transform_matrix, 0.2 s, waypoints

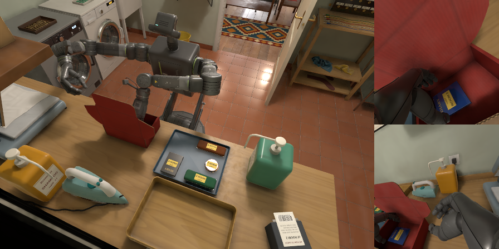R 561 -264 220, 4 80 -60, 100 -5 1, 20, tips 15 29 124, 21 64 126, 4 64 125, -12 65 122, -28 67 109. L 556 18 87, 0 0 -100, -100 0 0, 79, tips 15 0 124, 21 -94 125, 4 -94 125, -13 -94 122, -28 -95 107. Base. Camera 1096 470 897, -60 -21 -77, -36 93 3
right matrix: 0.025 0.999 0.041 0.561 0.603 -0.048 0.796 -0.264 0.797 0.005 -0.604 0.220; gripper: 0.020; thumb: 0.015 0.029 0.124; index: 0.021 0.064 0.126; middle: 0.004 0.064 0.125; ring: -0.012 0.065 0.122; little: -0.028 0.067 0.109
left matrix: 0.005 -1.000 -0.003 0.556 -1.000 -0.005 0.001 0.018 -0.001 0.003 -1.000 0.087; gripper: 0.079; thumb: 0.015 0.000 0.124; index: 0.021 -0.094 0.125; middle: 0.004 -0.094 0.125; ring: -0.013 -0.094 0.122; little: -0.028 -0.095 0.107
base: 0.000 0.000 0.000

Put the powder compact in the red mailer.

right matrix: 0.026 0.999 0.041 0.561 0.604 -0.048 0.796 -0.264 0.797 0.005 -0.605 0.220; thumb: 0.015 0.029 0.125; little: -0.028 0.066 0.109
left matrix: 0.005 -1.000 -0.004 0.552 -1.000 -0.005 0.001 0.043 -0.001 0.004 -1.000 0.125; ring: -0.013 -0.094 0.121; little: -0.028 -0.096 0.107
